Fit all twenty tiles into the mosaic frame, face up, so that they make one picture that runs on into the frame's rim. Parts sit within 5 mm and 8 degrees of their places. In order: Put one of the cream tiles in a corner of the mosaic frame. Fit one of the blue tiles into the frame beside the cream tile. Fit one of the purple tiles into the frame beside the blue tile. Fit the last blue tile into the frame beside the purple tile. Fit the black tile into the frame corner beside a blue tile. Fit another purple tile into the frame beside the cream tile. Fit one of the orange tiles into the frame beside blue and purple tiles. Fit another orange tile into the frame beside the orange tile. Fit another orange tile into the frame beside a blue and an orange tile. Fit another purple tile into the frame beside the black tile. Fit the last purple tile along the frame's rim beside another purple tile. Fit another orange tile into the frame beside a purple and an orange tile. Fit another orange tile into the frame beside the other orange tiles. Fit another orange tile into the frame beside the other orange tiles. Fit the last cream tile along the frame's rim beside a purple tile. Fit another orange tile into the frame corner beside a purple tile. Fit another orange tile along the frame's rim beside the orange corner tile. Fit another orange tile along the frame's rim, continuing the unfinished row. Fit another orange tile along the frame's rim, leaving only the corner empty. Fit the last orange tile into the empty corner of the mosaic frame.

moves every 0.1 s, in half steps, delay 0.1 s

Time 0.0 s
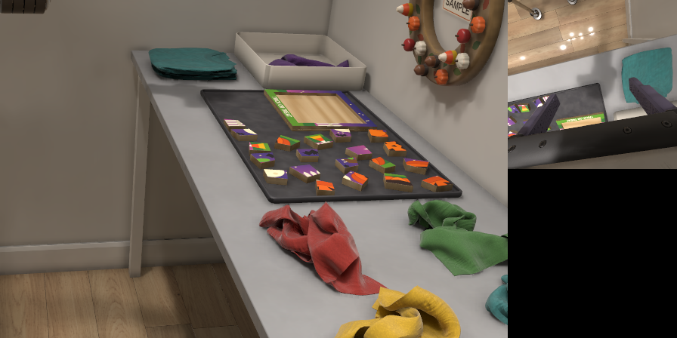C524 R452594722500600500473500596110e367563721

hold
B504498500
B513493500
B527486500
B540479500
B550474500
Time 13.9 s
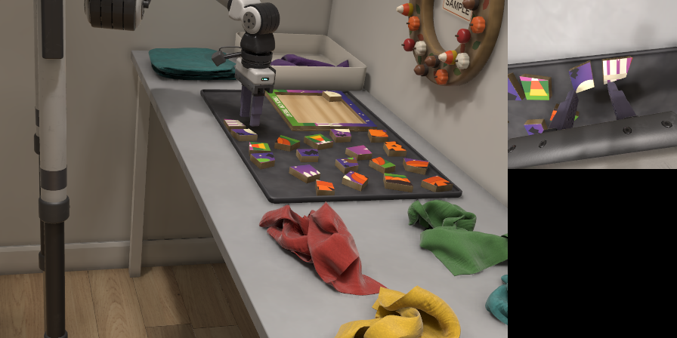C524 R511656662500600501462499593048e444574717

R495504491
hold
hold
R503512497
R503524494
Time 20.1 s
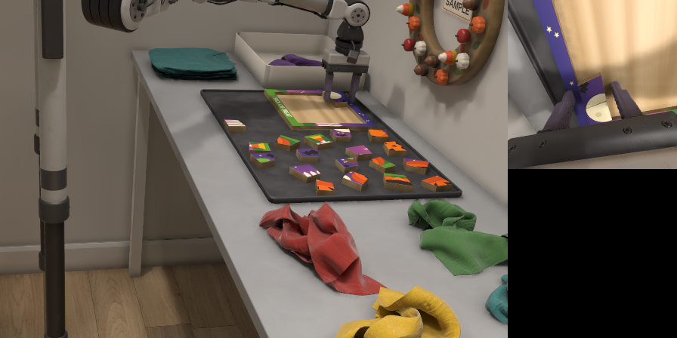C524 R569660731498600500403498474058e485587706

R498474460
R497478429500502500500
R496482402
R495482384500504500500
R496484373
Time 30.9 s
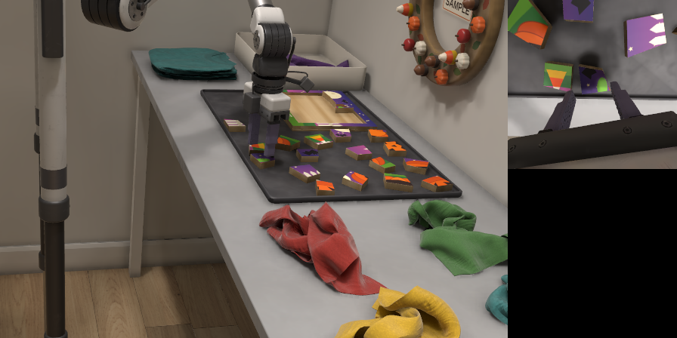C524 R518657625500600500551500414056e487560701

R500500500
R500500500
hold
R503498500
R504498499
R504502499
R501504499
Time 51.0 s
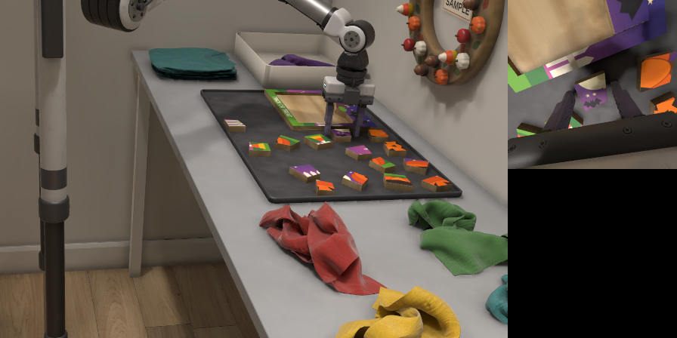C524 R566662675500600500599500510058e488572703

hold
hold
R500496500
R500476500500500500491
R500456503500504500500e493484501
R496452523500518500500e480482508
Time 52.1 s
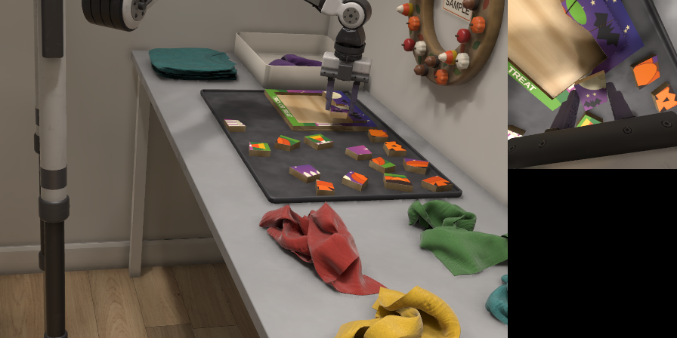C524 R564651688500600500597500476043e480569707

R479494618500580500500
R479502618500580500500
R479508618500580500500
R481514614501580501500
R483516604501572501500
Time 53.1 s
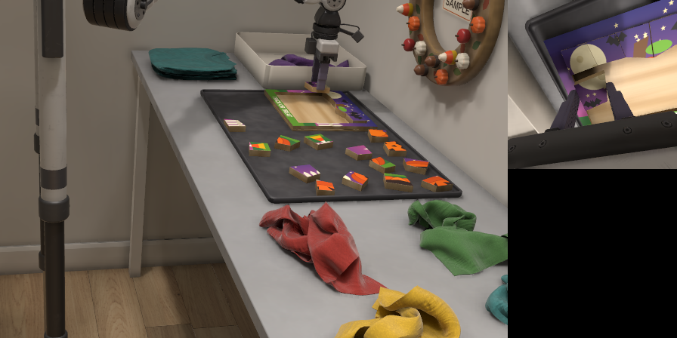C524 R555655738499600500517500402043e471580713

hold
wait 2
R503504497
R504510496500502503500
R504518499
R501524501
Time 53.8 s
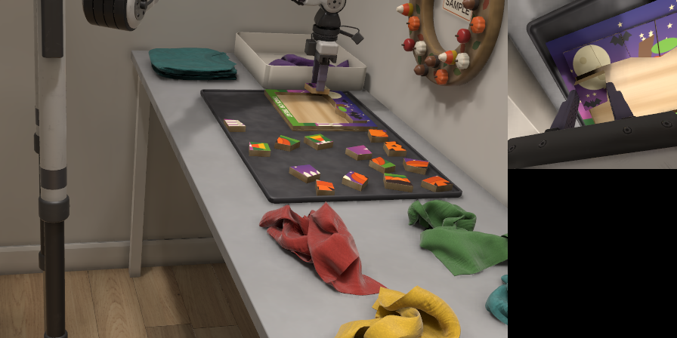C524 R555656738499600500516500401043e472581713

R503522506
R505516506
R504508504
R501504501
R500502500
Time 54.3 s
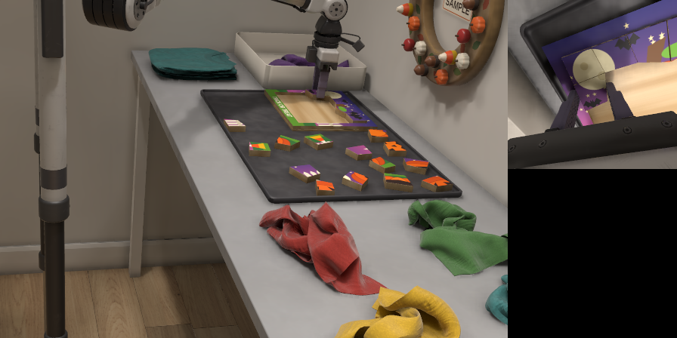C524 R556660739498600500515500401043e474584712

hold
hold
hold
R500500500500500500515
hold
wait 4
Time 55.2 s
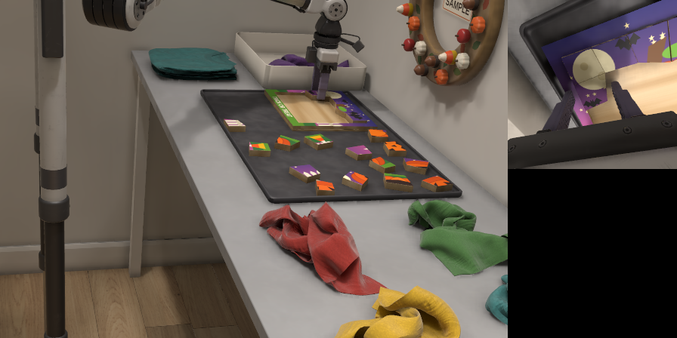C524 R556661739498600500515500401058e474584712

R500492500500500497500
R500480500
R502472487500508497500
R504478461500522500500
R507484428500538500500
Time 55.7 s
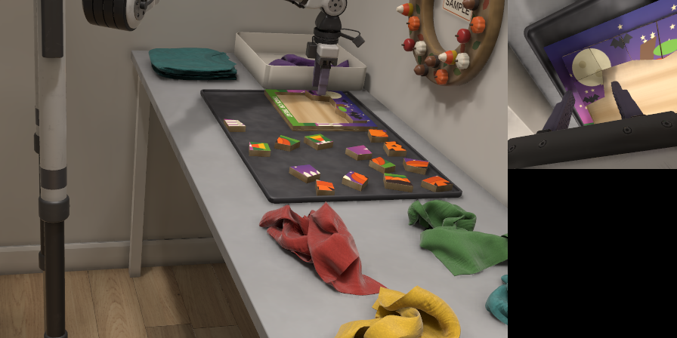C524 R556657738500600500512500401058e472582712

R509486401500552500500
R509486381500562500500
R511486372500566500500
R511488366500566500500
R510490364499566501500
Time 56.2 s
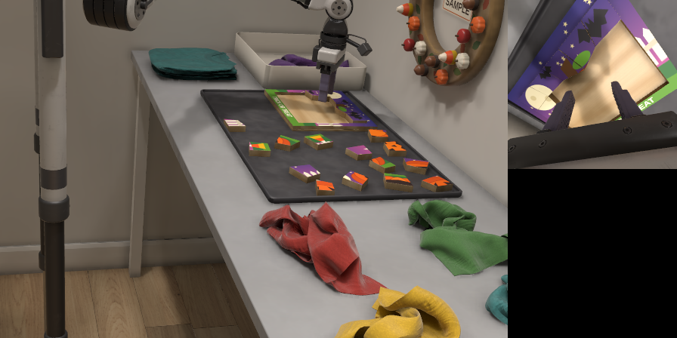C524 R559653711500600501464501407058e471577713

R510492364499566501500
R511494366499566501500
R513496365500566500500
R511498363500566500500
R510502364499566501500
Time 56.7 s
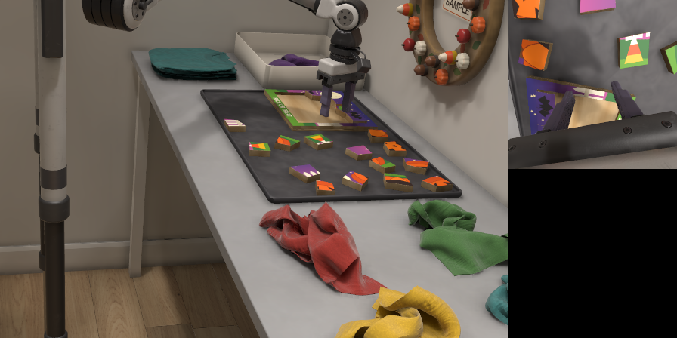C524 R562652676500600501418501442058e479575709

R510504364499564501500
R511508366497564500500
R510508364499566499500
R510512364500566500500e571520447
R510512364500566500500
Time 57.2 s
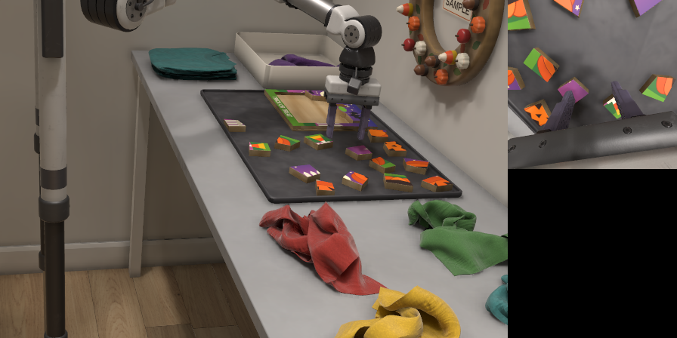C524 R564653643500600500400500496058e494577699

R510514373500560500500
R508512388500554500500
R506512412500542500500
R505512438500526500500
R504510463500512500500
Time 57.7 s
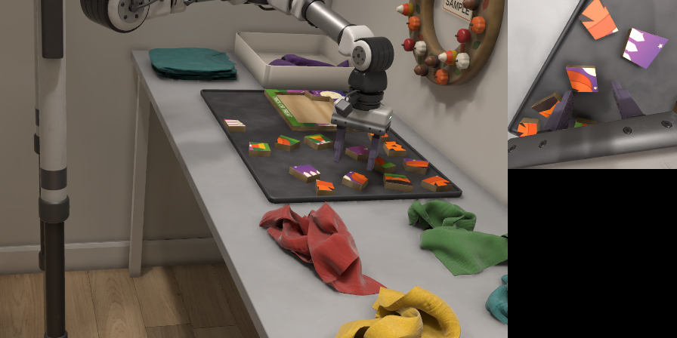C524 R567656615500600500409500541058e511580684

R501506483
hold
R500500500499500499500
hold
hold
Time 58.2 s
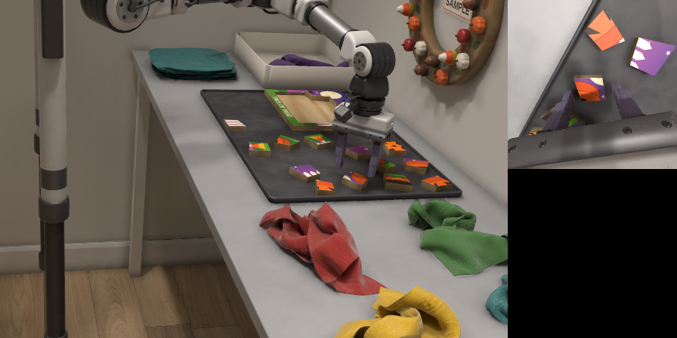C524 R567657611500600500410500544058e513581681

R506510503499500501500
R510522505499502501500
R507526504
R503518503
R500510500
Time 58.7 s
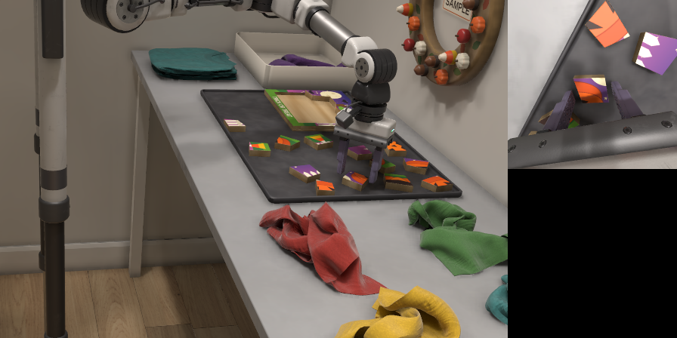C524 R568661612500600499411500545058e514584681

hold
hold
hold
R500500500500500500479
hold
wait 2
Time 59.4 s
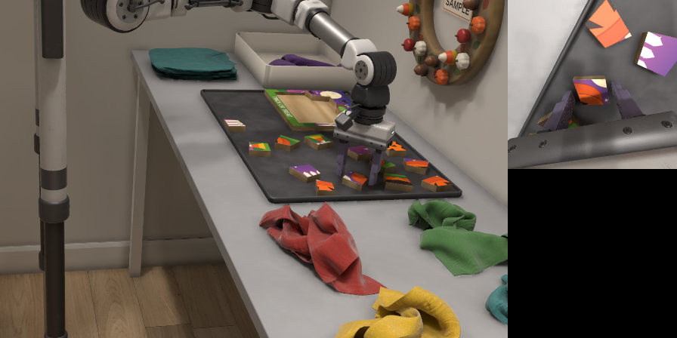C524 R568662612500600499411500545058e514584681

hold
hold
R500496500
R500476500501500501492
R498456504501496501500
R498454521500478500500
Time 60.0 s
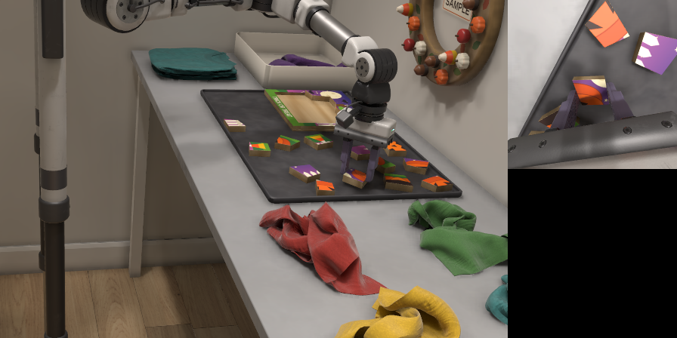C524 R568659612499600500411499545044e514583681

R499466545500454500500
R496478572500426500500
R494484590500406500500
R494486605500396500500
R494488610500394500500
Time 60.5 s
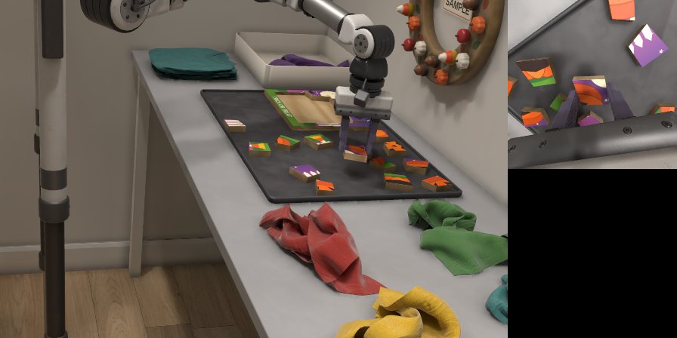C524 R567652627500600500400500491044e507578689

R494490613501394501500
R492490612501394501500
R494492610500394500500
R494494610500394500500
R494496610500394500500
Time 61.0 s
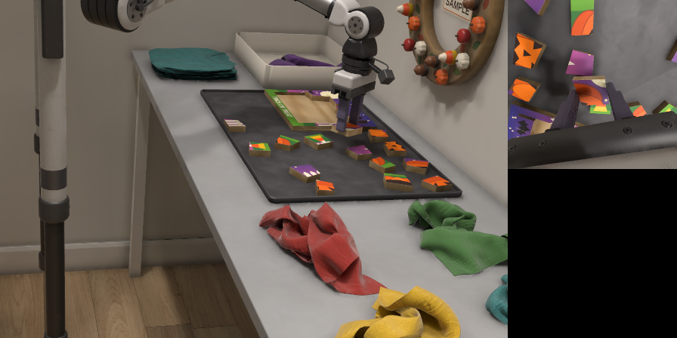C524 R565650655499600499448499415044e492573701

R494498610503394500500
R492500612503394500500
R492502612500394500500
R492504612500394500500e465504519
R494506610501394499500
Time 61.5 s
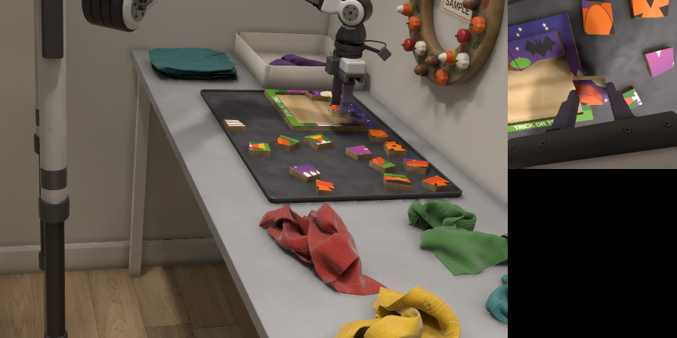C524 R563649683499600499537500407044e481571707

R494508610503394500500
R494510610501394499500
R492512612500394500500
R492514609500396500500
R494512599500406500500
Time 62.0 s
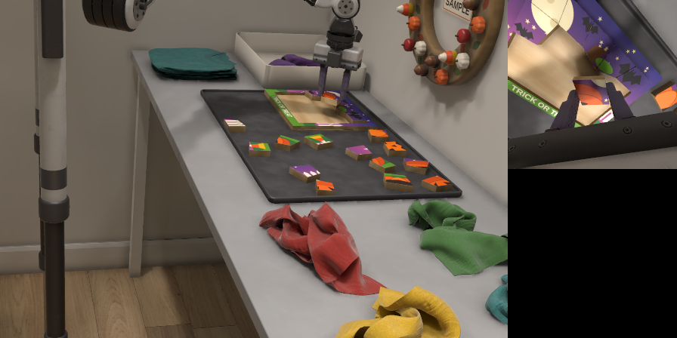C524 R561652711499600499597501474044e475572710

R494512585503422500500
R495512562503446500500
R497514541501468499500
R499510520500484500500
hold
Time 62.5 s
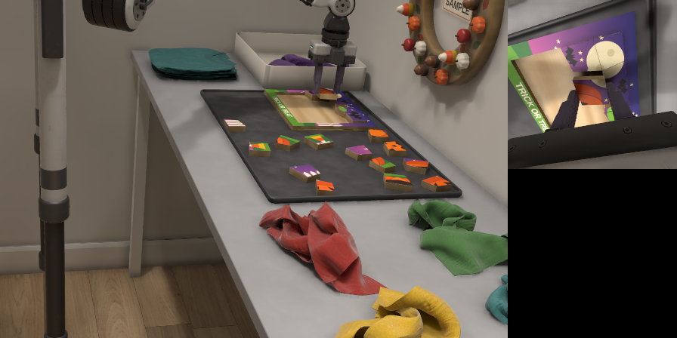C524 R560655728500600500597500526044e475575711

hold
hold
hold
R496502498
R492506494497502500500
R493514496
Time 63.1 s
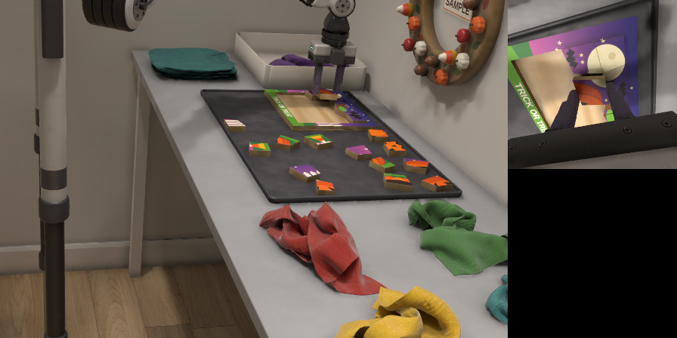C524 R560656728499600500596501527044e475575711

R497522500
R503520506
R505512509
R505504506
hold
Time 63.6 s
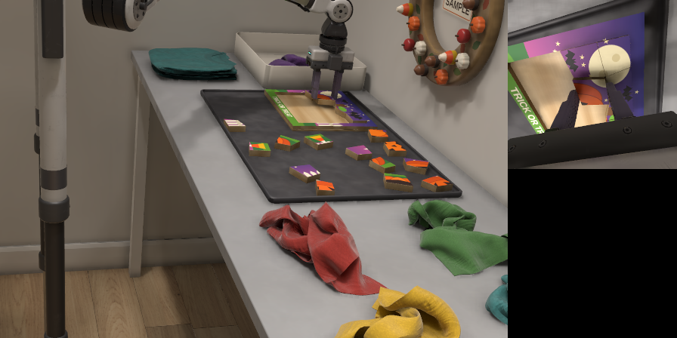C524 R559659729499600499596501526044e475578711

hold
R500500500500498500512
hold
hold
hold
hold
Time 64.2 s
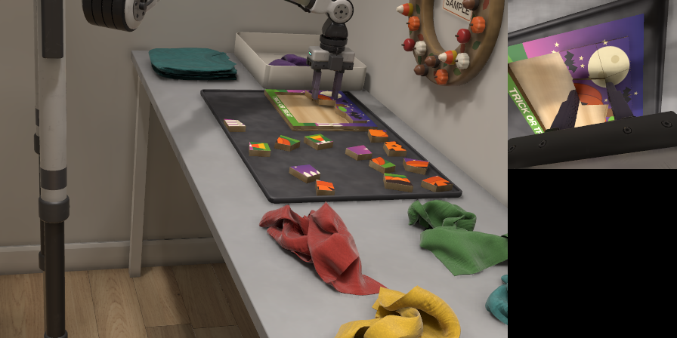C524 R560659729499600499596501527048e475578711

hold
R500498500
R500486500501502499500
R501474499504506499500
R507476490503524500500
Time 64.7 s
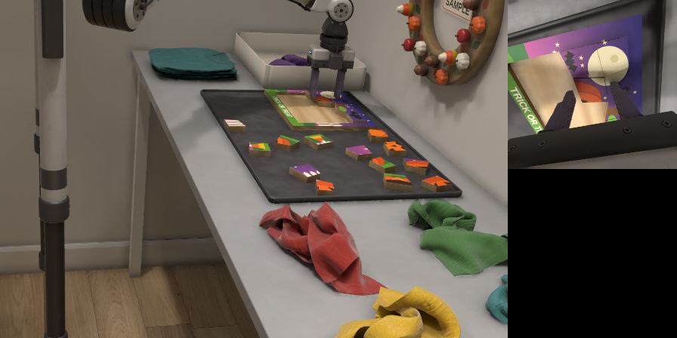C524 R560658729500600499596501526056e475577711

R512486478501546501500
R519494465499572501500
R523492457500590500500
R528492451500600500500
R530492450500604500500
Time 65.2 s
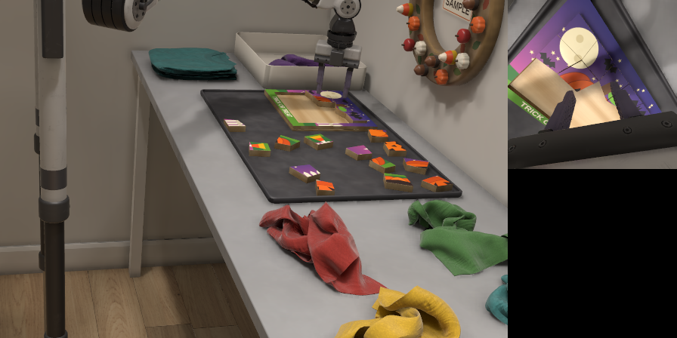C524 R564654722500600501596501472056e477576710

R531494446499604501500
R529494449499602501500
R530496447500602500500
R530498450500604500500
R530500447500604500500
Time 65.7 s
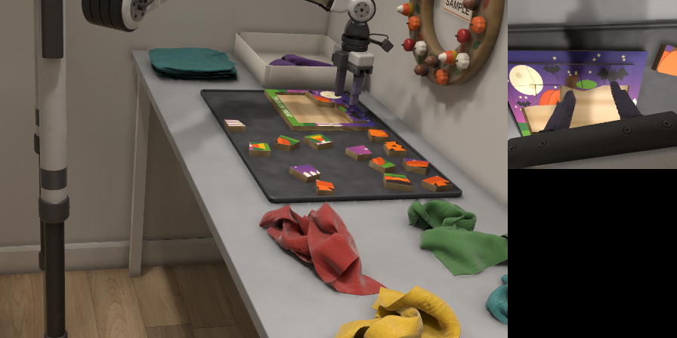C524 R571653709500600500538500408056e483577707

R530502447500602500500
R530504447500602500500
R529506449499604501500
R529506449499604501500
R530508447500604500500
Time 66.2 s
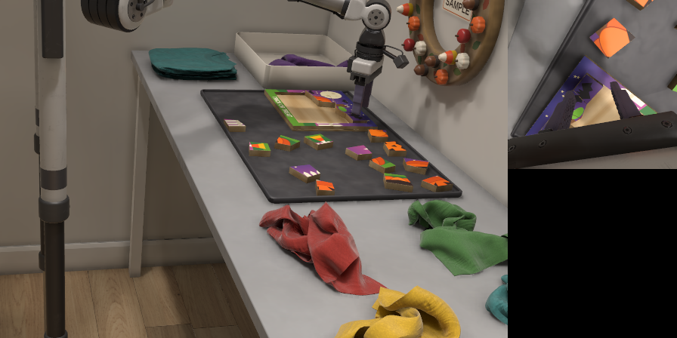C524 R579654695499600500451500413056e490580703

R530510447500602500500
R529512449500600500500
R526510454500590500500
R522510463500578500500
R516510471500554500500
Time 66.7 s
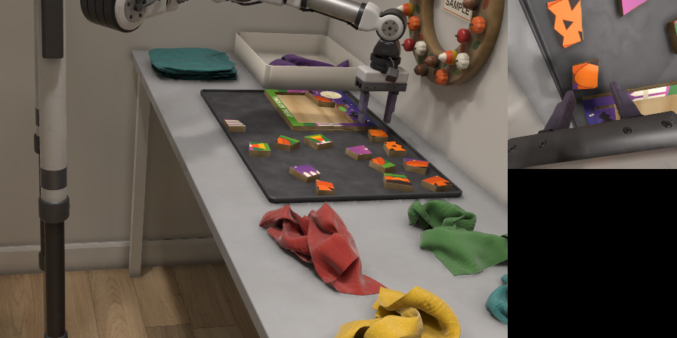C524 R586656683500600500402500478056e498583697

R511510479500532500500
R505506490500514500500
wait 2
R500500500
hold
R501506501
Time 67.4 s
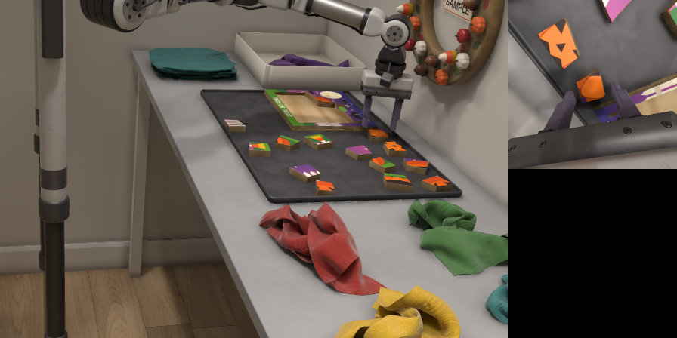C524 R588658680499600500400499499056e501585695

R506516503
R506522503
R503520503
R500514500
R500506500499500499500
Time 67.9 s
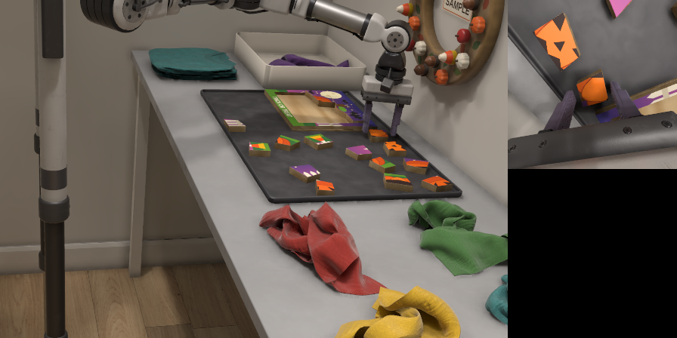C524 R589662680499600500400499499056e502587694

hold
hold
hold
R500500500500500500479
hold
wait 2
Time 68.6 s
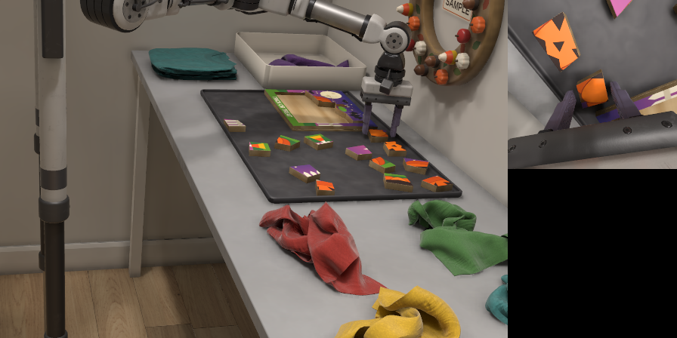C524 R589662680500600500400500499049e502587694

hold
hold
R500496500
R500476500500500500492
R497456503
R484452521
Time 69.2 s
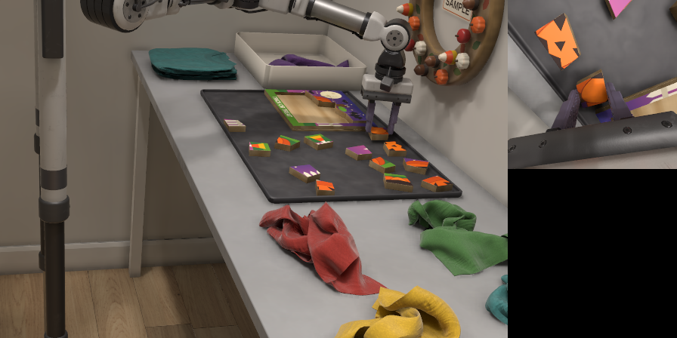C524 R589659680500600500400500499041e502586694

R467460544
R450472572499502501500
R435480588
R425492601500502500500
R422500604
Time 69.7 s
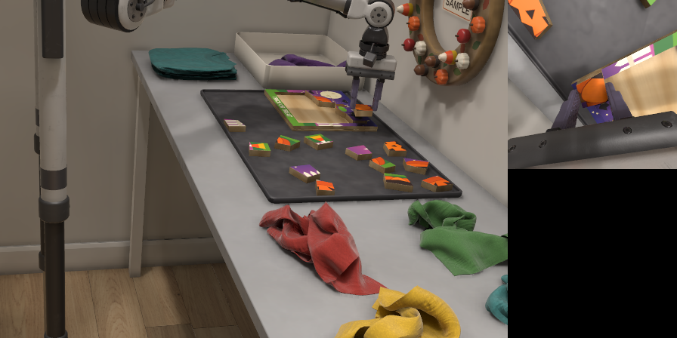C524 R578651695500600499400500500041e491581702

R428510595501502501500
R438516583
R456520561
R469520543
R484512521
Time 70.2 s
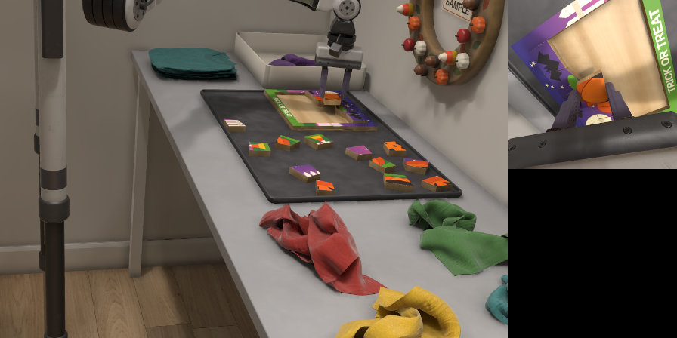C524 R562654715500600500400500502041e475581711

hold
hold
hold
hold
R500504497500502500500
R499508496
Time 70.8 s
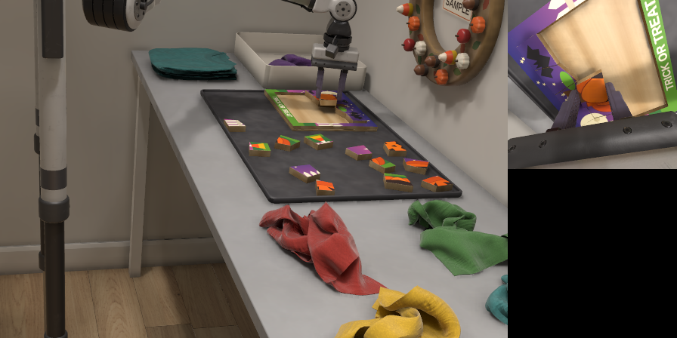C524 R561655717500600500400500501041e473582712

R497518497
R500522500499502499500
R504520504
R507510507500500500500
R504504504
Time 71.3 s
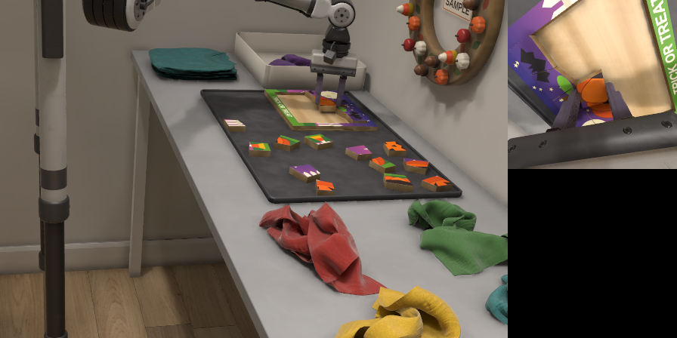C524 R561659717500600499400500503041e473584712

hold
hold
R501502499500500500515
hold
hold
hold
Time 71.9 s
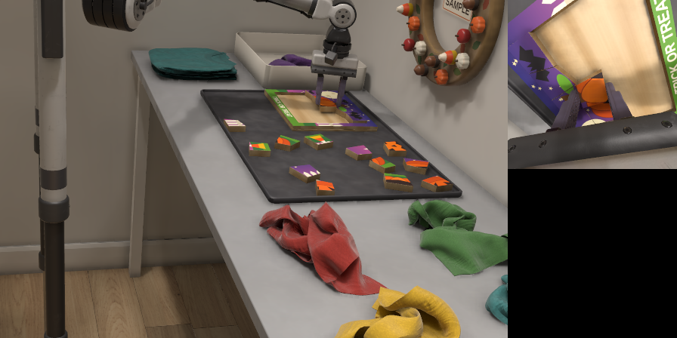C524 R561659717500600500400500503048e474584712

R501502501
hold
R499494501
R497480500
R505472487500492500500
R518476464500480500500
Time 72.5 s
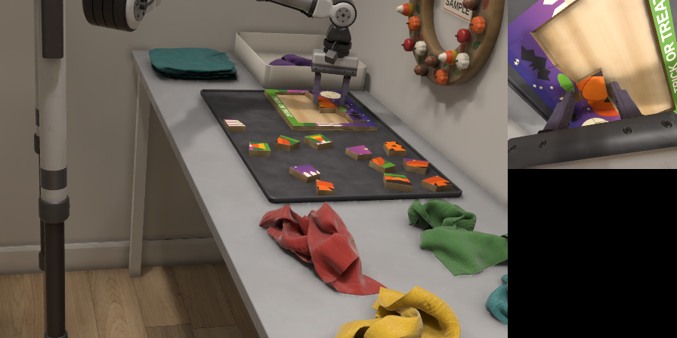C524 R561658717500600500400500503056e473583712

R536484433500466500500
R550484410500452500500
R559484393500442500500
R563486383500438500500
R565490379500438500500
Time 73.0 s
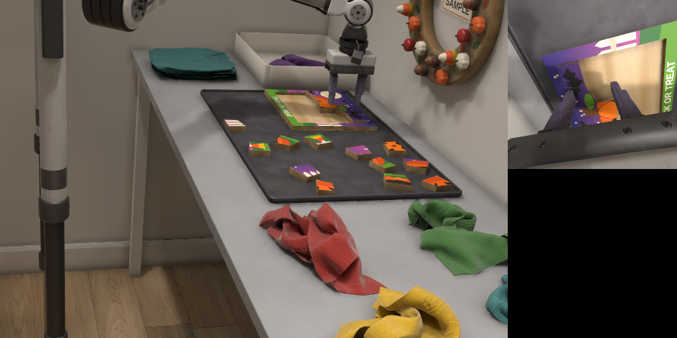C524 R570653701500600500404500471056e482580708

R563494377500438500500
R563498377500438500500
R565504379499438499500
R565508379499438499500
R563514377500438500500
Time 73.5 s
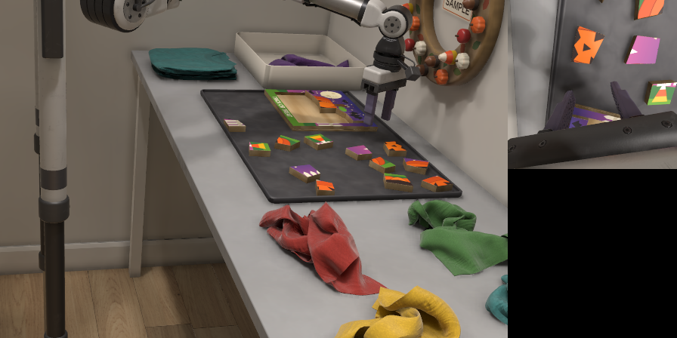C524 R587652670499600500433499426056e502579694

R559516384500442500500
R553518398500448500500
R542516422499460499500
R530514442500474497500
R518512467501488499500
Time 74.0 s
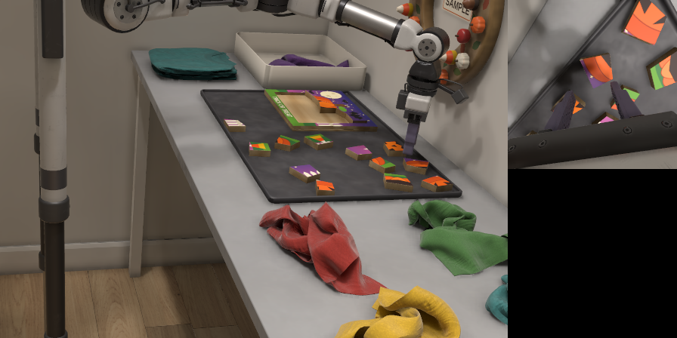C524 R601656643499600499474499403056e518583673

R508506485500496500500
hold
hold
hold
R506514503
